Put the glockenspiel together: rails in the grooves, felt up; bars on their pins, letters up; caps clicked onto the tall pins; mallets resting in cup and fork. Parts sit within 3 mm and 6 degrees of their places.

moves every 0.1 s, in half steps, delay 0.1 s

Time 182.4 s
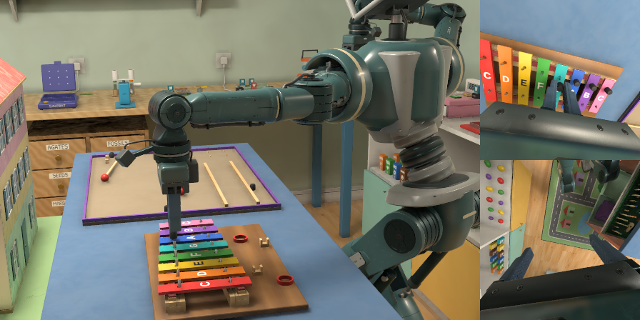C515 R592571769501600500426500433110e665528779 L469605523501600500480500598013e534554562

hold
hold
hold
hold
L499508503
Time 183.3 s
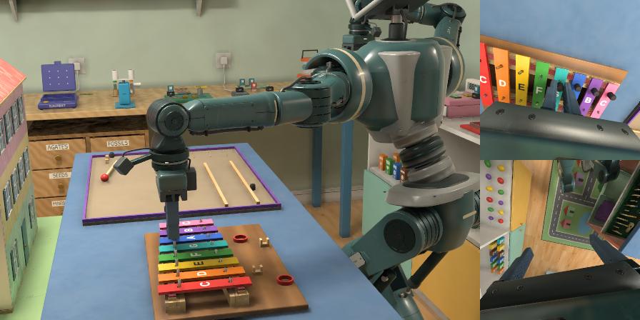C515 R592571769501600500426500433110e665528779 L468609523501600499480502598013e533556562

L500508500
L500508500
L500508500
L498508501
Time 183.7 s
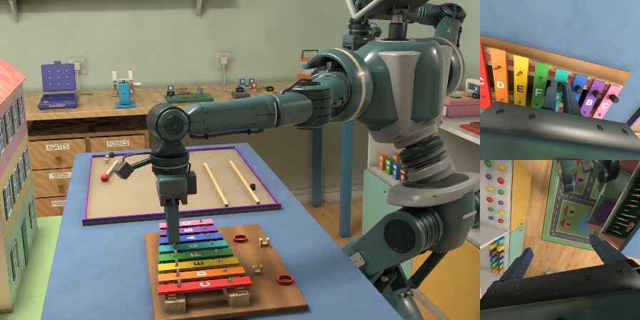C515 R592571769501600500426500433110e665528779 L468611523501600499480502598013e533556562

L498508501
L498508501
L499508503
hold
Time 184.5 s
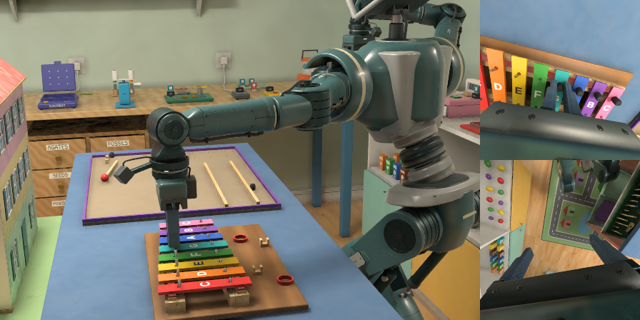C515 R592571769501600500426500433110e665528779 L468612523501600499480501598018e533557562

hold
L502496499
L501472502
L497446510501504502500
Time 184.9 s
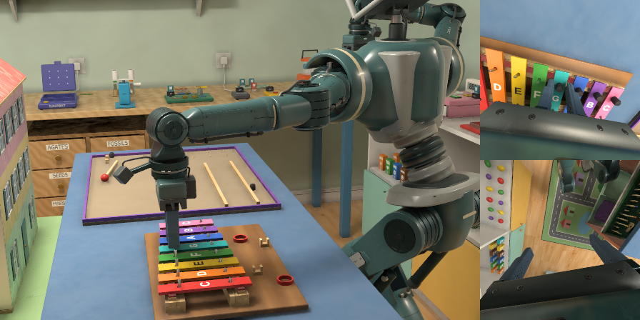C515 R592571769501600500426500433110e665528779 L468612523501600499480501598023e532557562

L483432538501512502500e504478501
L470434572500520500500
L457456602499528498500
L452480618500532500500
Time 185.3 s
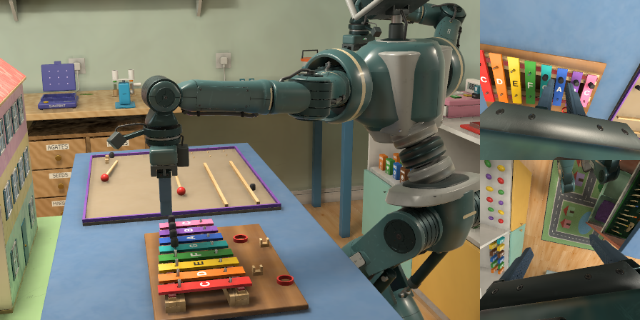C515 R592571769501600500426500433110e665528779 L462598537501600499494501600023e533551562

L448496624501536502500e477504506
L447500627500540500500e462508511
L447500627500544500500e455504516
L448500624502546499500e446506521
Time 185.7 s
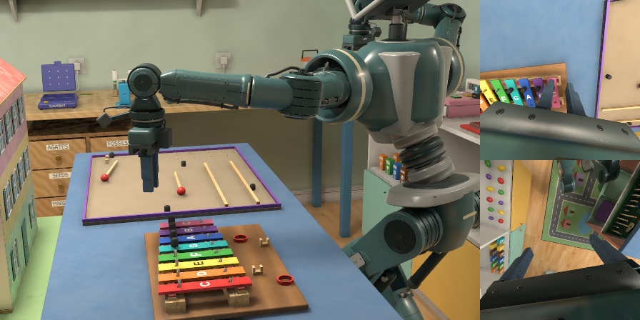C515 R592571769501600500426500433110e665528779 L451597564500600498523502597023e526552564

L448500624502548499500e442508527
L447498627503550501500e433512532
L449498626501550502500e427510540
L446498625501548502500e424508550
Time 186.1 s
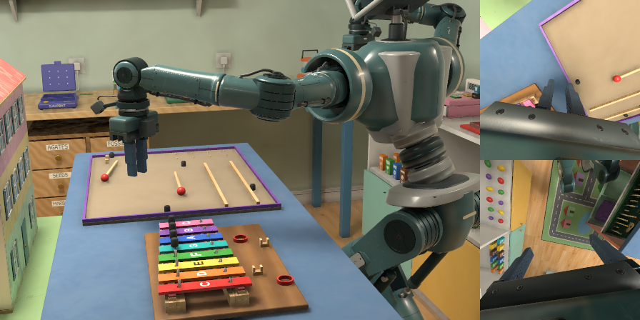C515 R592571769500600500426500433110e665528779 L441597588500600499553501585023e515553569

L448502624500548500500e421520557
L449500626502548499500
L448500624501546502500
L448502624500544500500
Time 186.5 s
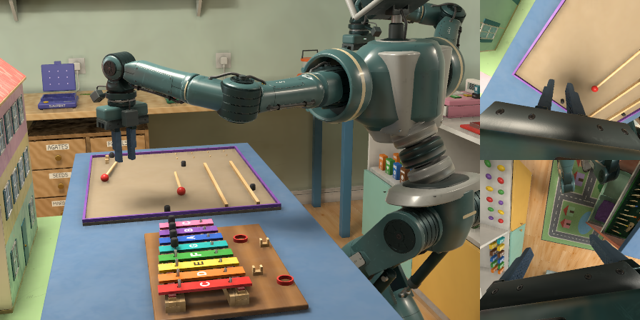C515 R592571769501600500426500433110e665528779 L428597618500600499582500557023e494557586

L447498627500542500500
L448498624500538500500
L452500616501532502500
L457500608501526502500
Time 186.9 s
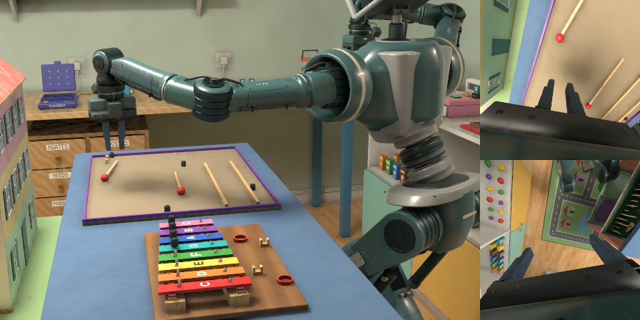C515 R592571769501600500426500433110e665528779 L418597641501600500594499534023e483560603

L462500592501520502500
L469500574501516502500
L477500555
L483498538
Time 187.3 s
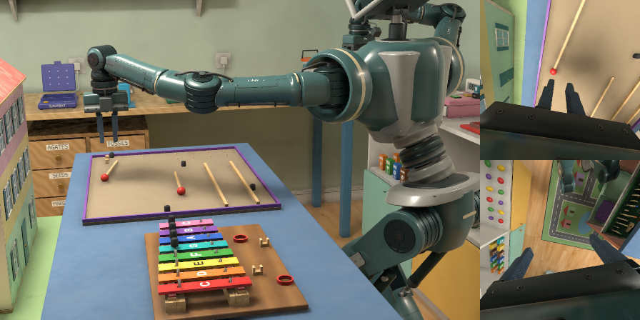C515 R592571769501600500426500433110e665528779 L410597661500600500598500520023e476559628

L490498519
L496500506
hold
hold
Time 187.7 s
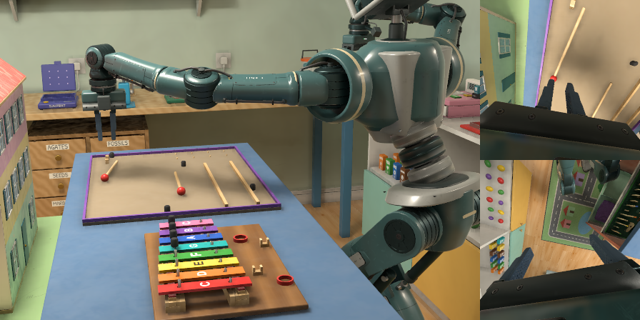C515 R592571769501600500426500433110e665528779 L409597664500600500598500521023e475558632

B503498500
B512493500
L501500502 B523487499
B535480498
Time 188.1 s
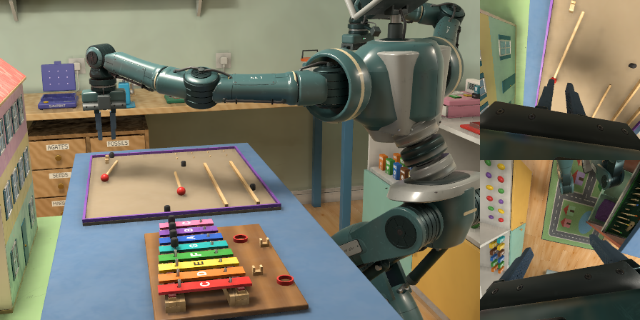C515 R591571774500600500426500433110e664528784 L408597669500600500598500521023e474558637

B544474498
B550471499
B553469499
B553469498
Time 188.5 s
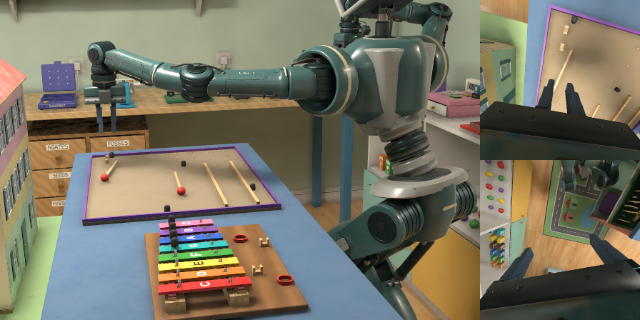C515 R587571794500600500426500433110e661528801 L404597690500600500598500520023e471558654

B550471498
B544475498
B535480499
B525486499
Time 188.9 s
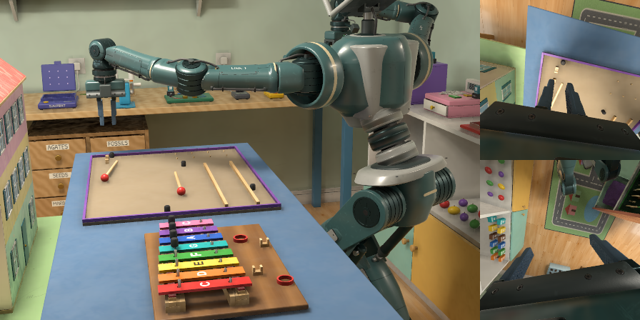C515 R583571818501600500425500434110e656528825 L399597715500600500598500520023e465558679

B513492500
hold
hold
hold
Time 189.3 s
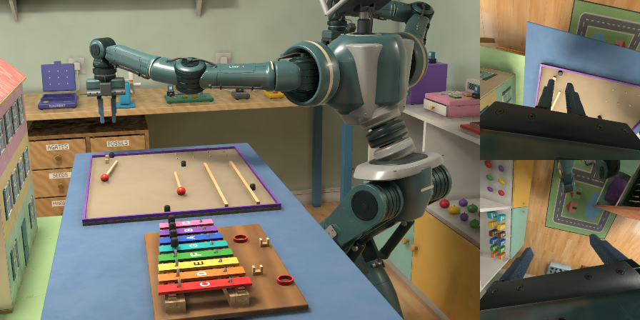C515 R582571824501600500425500434110e655528833 L398597720500600500598500520023e464558688

hold
hold
hold
L502524495
L503546490
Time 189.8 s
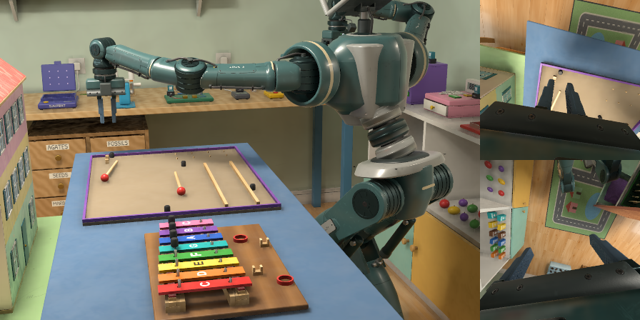C515 R582571823501600500425500434110e655528833 L398598720500600500598500520023e464559686

L503550490
L502538493
L503522497
hold
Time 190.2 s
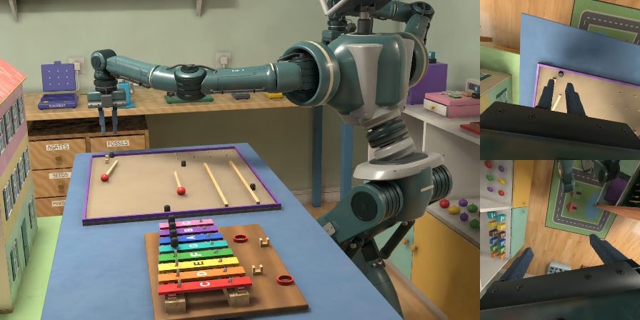C515 R582571823501600500425500434110e655528833 L399607718500600500598500520023e464563683

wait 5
L499500498
hold
hold
hold
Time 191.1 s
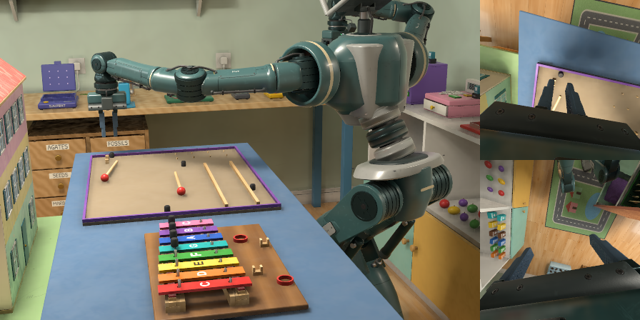C515 R582571823501600500425500434110e655528833 L399607718500600500598500520023e464563682

L501524497499498498503
L503548497
L503560497497500499500
L501556497
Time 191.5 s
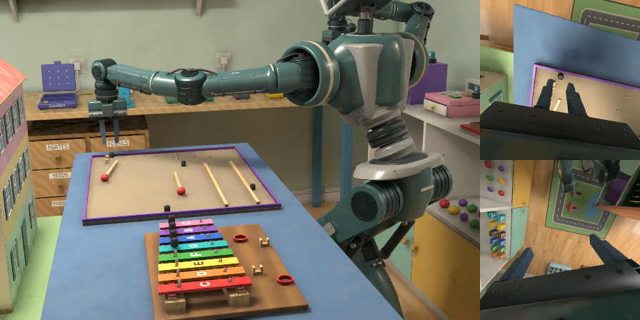C515 R582571823501600500425500434110e655528833 L399616717501600499598499520026e465566682

L500546500
L500532500
L500516500
hold
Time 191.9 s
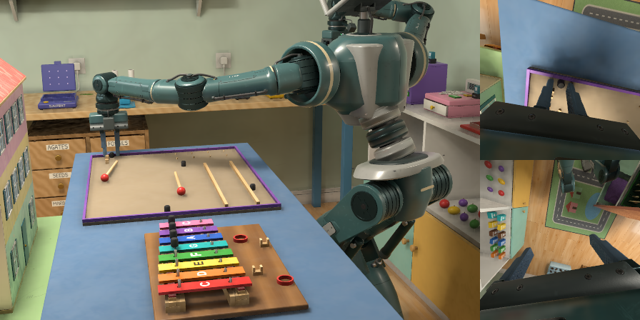C515 R582571823501600500425500434110e655528833 L399623717501600499598499520026e465569682

hold
hold
L500500500
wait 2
L500500500500498500474
hold
L500500500500500500500
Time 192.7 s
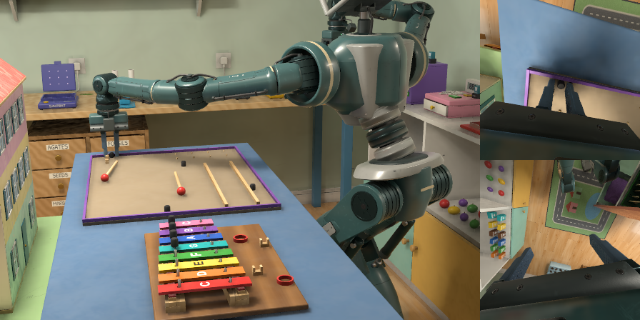C515 R582571823501600500425500434110e655528833 L399623717501600499598499521017e465569682

hold
hold
hold
L500486500
L500464500
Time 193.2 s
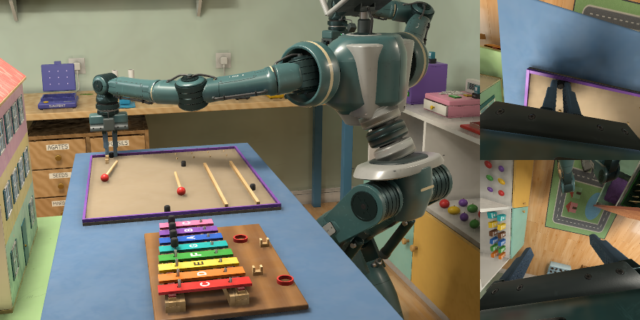C515 R582571823501600500425500434110e655528833 L399622717501600499598499521013e465568682

L503434497
L507410489
L516404467
L530418434
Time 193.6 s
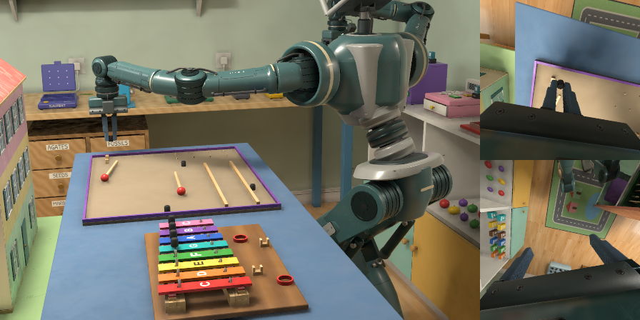C515 R582571823501600500425500434110e655528833 L400607716500600499598500520013e465564680

L542446407
L550474394502502499500
L554494388
L555502385
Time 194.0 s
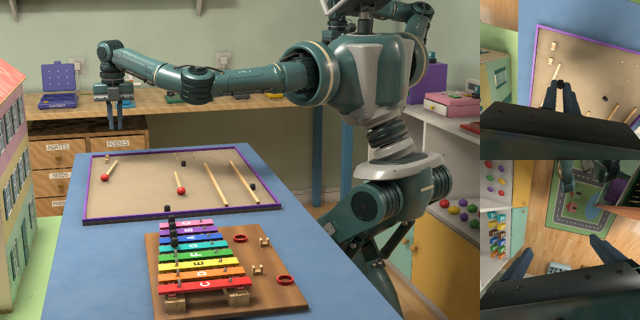C515 R582571823501600500425500434110e655528833 L409597696500600499598500520013e470561661

L553502386
L553502386
L553500386
L553500386e577476431
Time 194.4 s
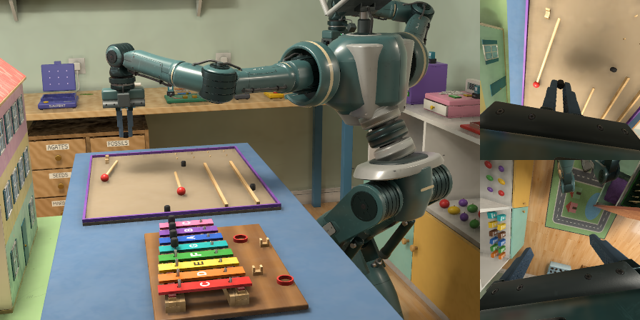C515 R582571823501600500425500434110e655528833 L421597671500600500598500520013e485556639

L553502386500500500500e582484437
L553502386
L553500386500502500500
L551500387500502500500
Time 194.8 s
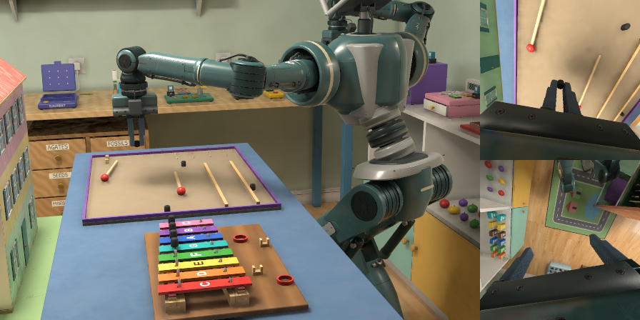C515 R582571823501600500425500434110e655528833 L434597644500600500598500519013e506550623

L549500392e566496471
L545500399e558502478
L540502414
L534502427
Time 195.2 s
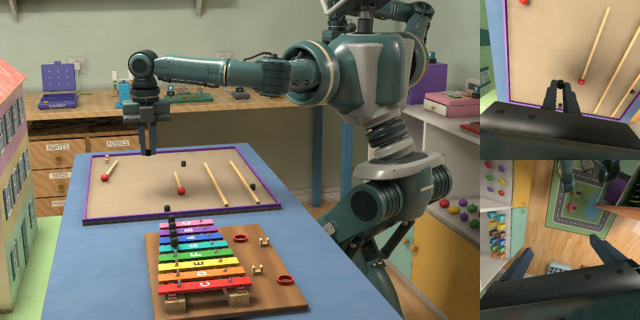C515 R582571823501600500425500434110e655528833 L443597624500600500598500519013e517550618

L527500444
L520500459
L511500477
L505500490
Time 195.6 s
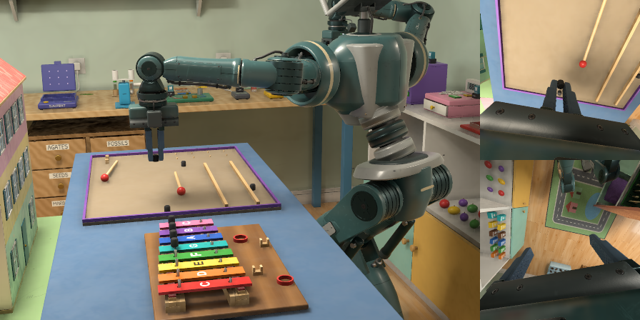C515 R582571823500600500425500434110e655528833 L449597613500600500598500519013e523549617

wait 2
L498500501
B498501500
B492505500
B483510501
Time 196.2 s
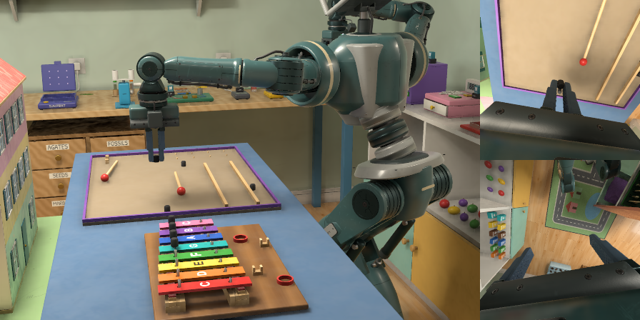C515 R582571823501600500425500434110e655528833 L449597612500600500598500519013e524549616

B474515501
B466519501
B460523501
B454527502
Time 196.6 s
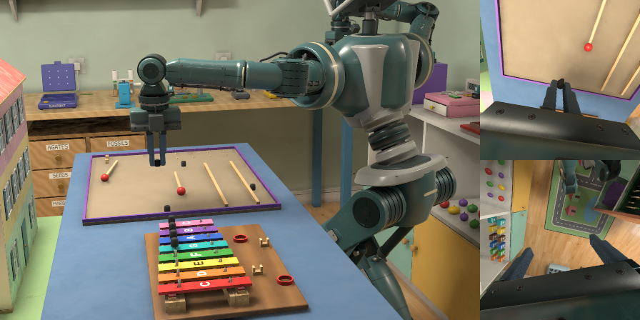C515 R584571809501600500425500433110e658528816 L452597598500600500598500519013e527549600

B448530502
B444532502
B442534502
B441535502
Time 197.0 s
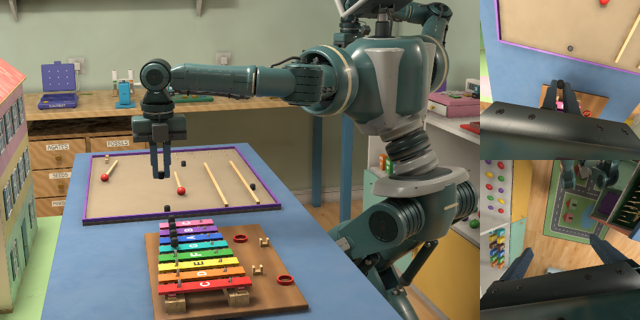C515 R589571787501600500426500433110e662528797 L457597575500600500598500520013e532549580

B441534502
B442533502
B444532502
B448530502
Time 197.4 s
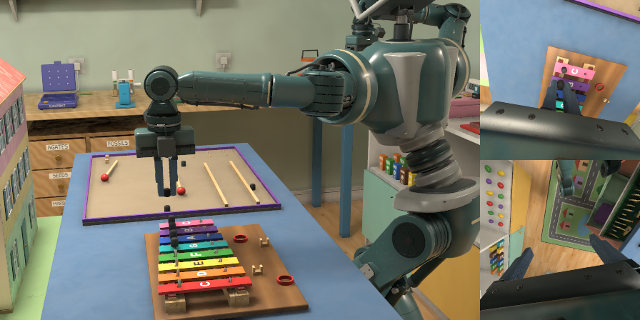C515 R594571758501600500426500433110e667528769 L464597545500600500598500520013e539549551

B453527502
B459523501
B467519501
B475515501
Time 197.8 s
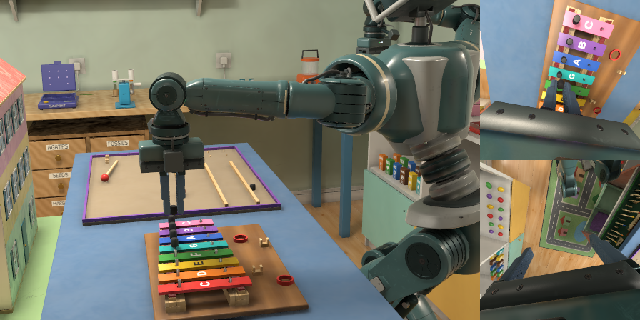C515 R599571734501600500427500432110e672528746 L470597521500600500598500521013e544549527

B483511501
B491505500
hold
hold
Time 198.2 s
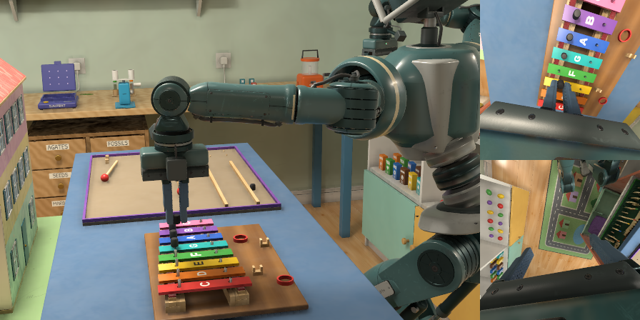C515 R600571725501600500427501432110e673528736 L472598511500600500598500521013e547549517

hold
hold
hold
hold
L497520497
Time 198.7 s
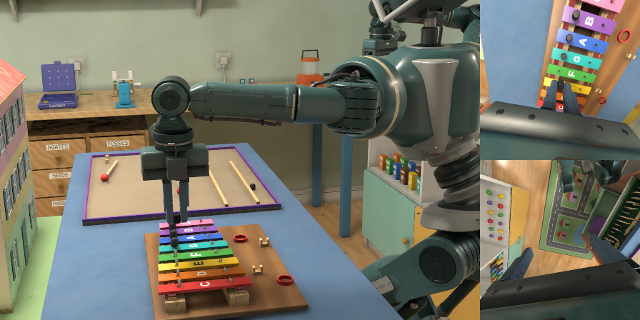C515 R600571726501600500427500432110e674528737 L472597512500600500598500521013e547549518

L494540494500502500500
L492542494
L494532496
L497518499
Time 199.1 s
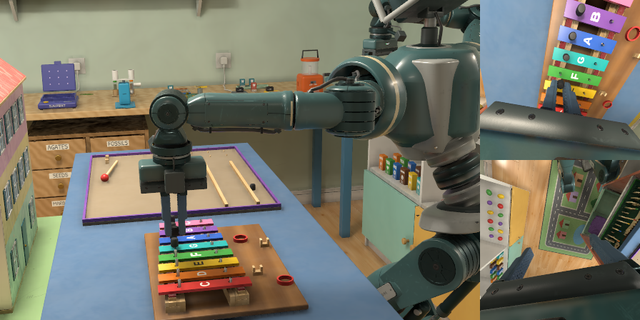C515 R600571725501600500427500432110e674528737 L471605511500600500598500520013e545551518

hold
L500500500
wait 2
L501508504
L501516508498500501500
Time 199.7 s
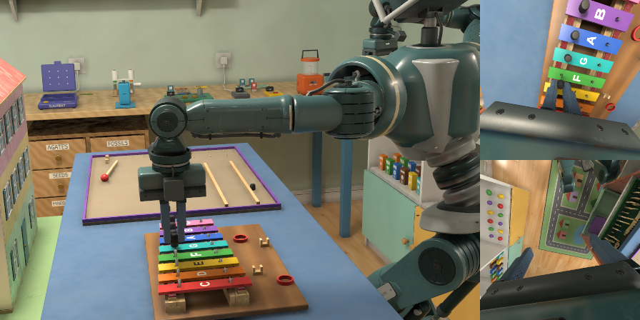C515 R600571726501600500427500432110e674528737 L470606511500600500598500520013e545551518

L500516506
L501514504
L501512502499500498500
L500510500
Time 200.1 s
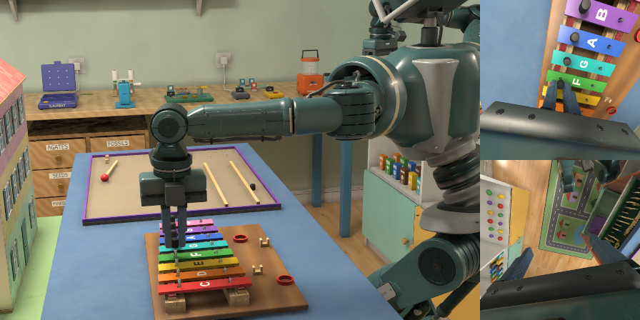C515 R600571726501600500427500432110e674528737 L471609512500600499598500520013e546552518

L500508500
L500508500
L500508500
L500508500
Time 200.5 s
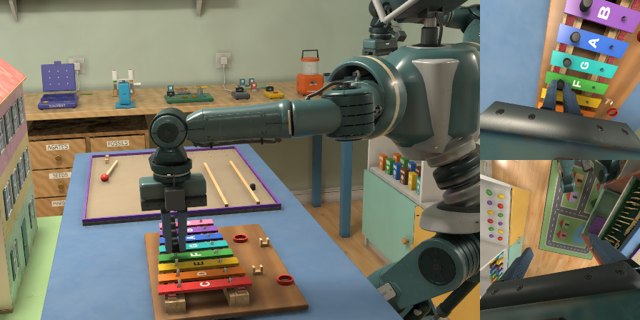C515 R601571726501600500427500432110e674528737 L471611512501600499598499520013e545552518

L500506500
L500506500
hold
hold
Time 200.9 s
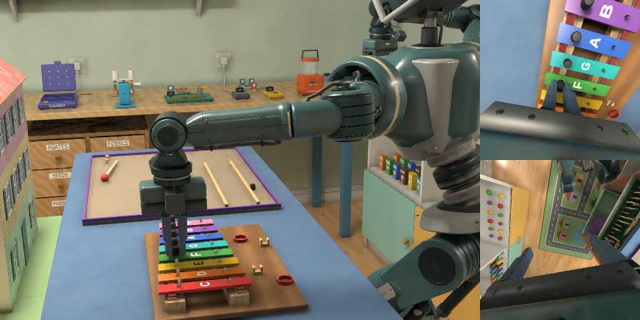C515 R601571726500600500427500432110e674528737 L471613512501600499598499520013e545552518

hold
L500502500500500500510
hold
hold
hold
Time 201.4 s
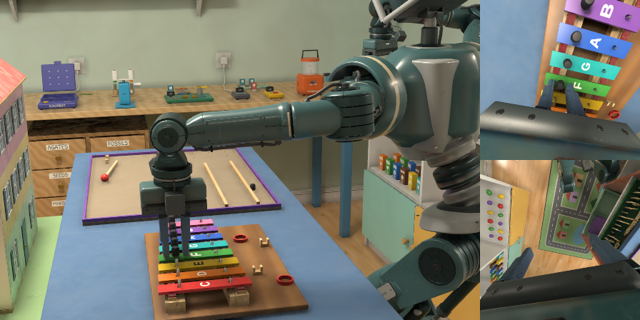C515 R600571726501600500427500432110e674528737 L471613512501600499598499520023e545552518

L498486501e500502500
L499462503e500498500
L496448525
L490446563
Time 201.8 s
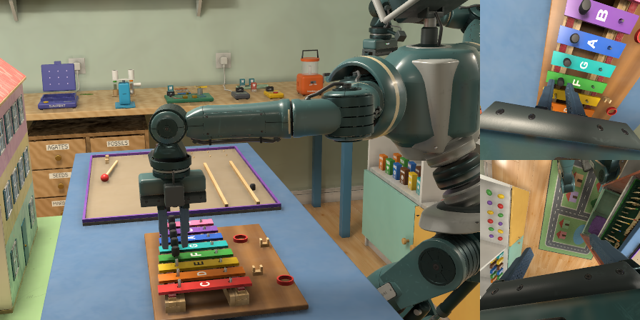C515 R601571725501600500427500432110e673528737 L470606514501600499598500520023e545551518

L485460596
L481480615
L479494622e462504511
L478500626e450512515
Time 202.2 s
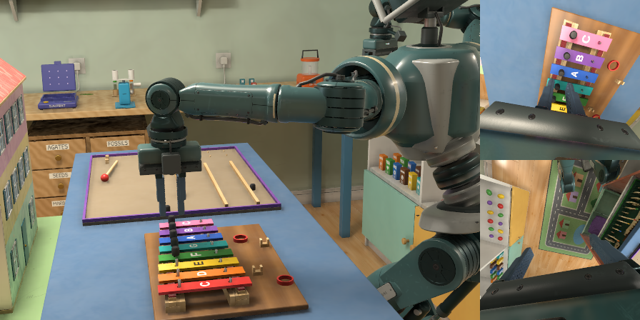C515 R601571726501600500427500432110e673528737 L467601534501600498598500520023e542549519

L478500626503500501500
L478500624
L478500624
L478500624
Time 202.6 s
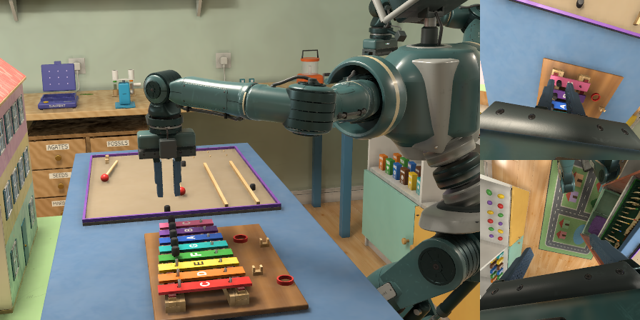C515 R600571726501600500427500432110e674528737 L461601564500600499598500520023e526551525

L480500619
L481502610
L484508593502500499500
L488516574
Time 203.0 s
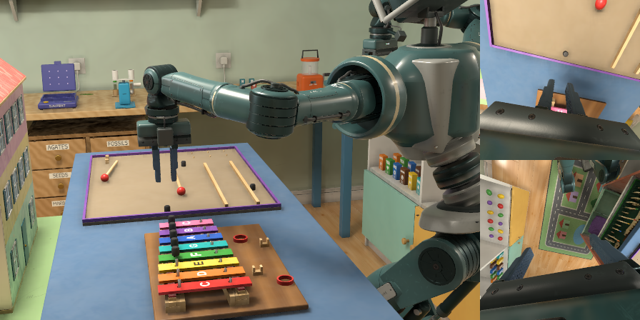C515 R600571726501600500427500432110e674528737 L457602588500600499598500520023e511555535

L491522552
L495528529
L497524510
L499512503
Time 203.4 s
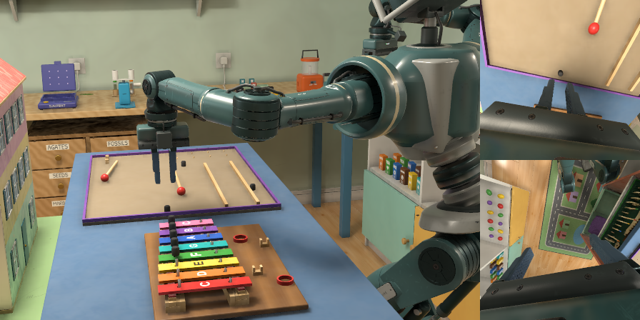C515 R600571726501600500427500432110e674528737 L456607595500600500598500520023e507556539

hold
hold
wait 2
L500522500500500500503
L502546499
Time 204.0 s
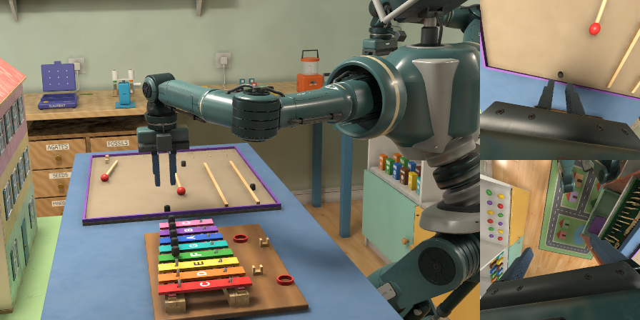C515 R601571726501600500427500432110e674528737 L456608595500600500598500520023e507556539

L502558499
L500556500
L501546502
L501532502
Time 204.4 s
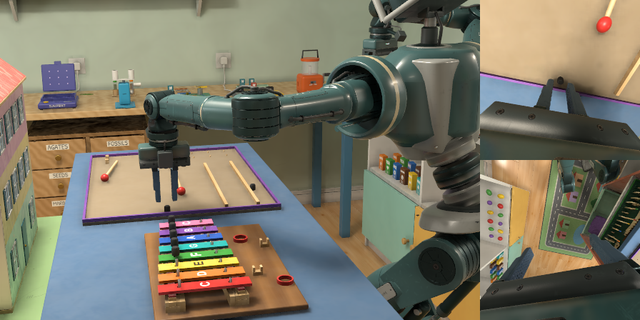C515 R600571726501600500427500432110e674528737 L456620595500600500598500520026e506557540

L502516499
hold
L500500500
hold
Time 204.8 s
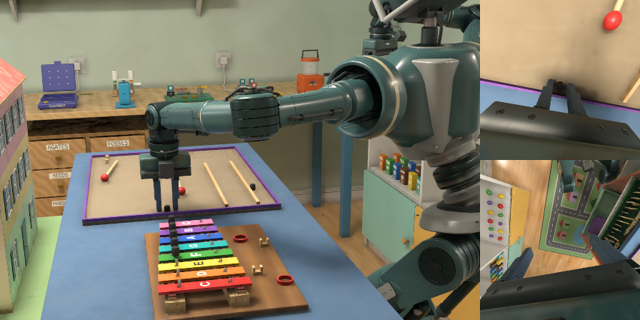C515 R600571726501600500427500432110e674528737 L457623595500600500598500520026e506557540

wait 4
L499500503
hold
hold
hold
L500500500498500501474
hold
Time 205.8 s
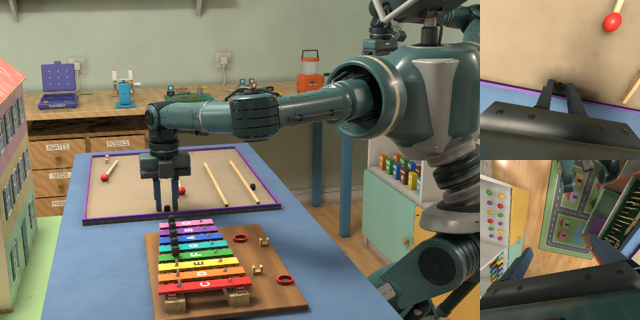C515 R600571726501600500427500432110e674528737 L457623596500600500598500520026e506557540

hold
hold
hold
hold
L500486500
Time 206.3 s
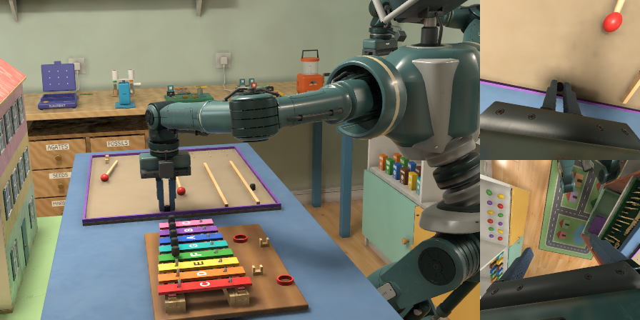C515 R600571726501600500427500432110e674528737 L457623596500600499598500520013e506557540

L500462500
L502436489
L505416471e520492478
L511420441502502499500e536492464
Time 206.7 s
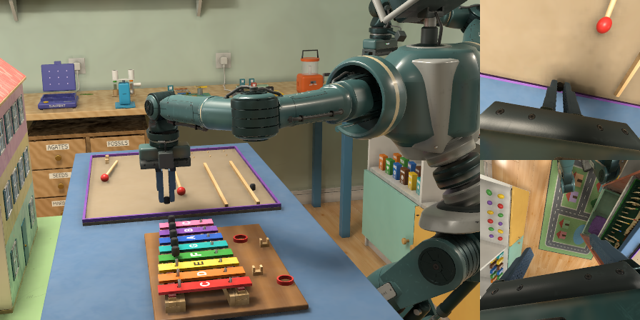C515 R600571726501600500427500432110e674528737 L457613594500600499598500520013e508556538

L516444407
L519472385
L520490376
L520498374
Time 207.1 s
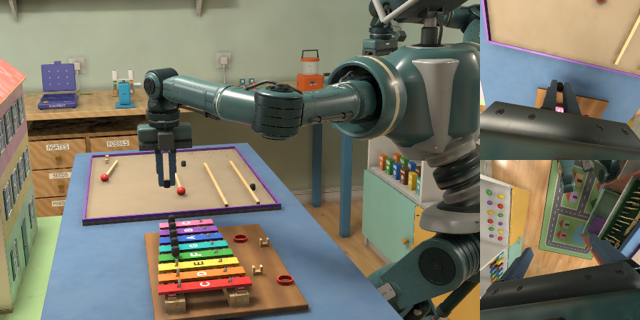C515 R600571725501600500427500432110e673528737 L460602577500600500598500519013e518553530

L520500374e573490462
L520502374
L520502374
L520502374
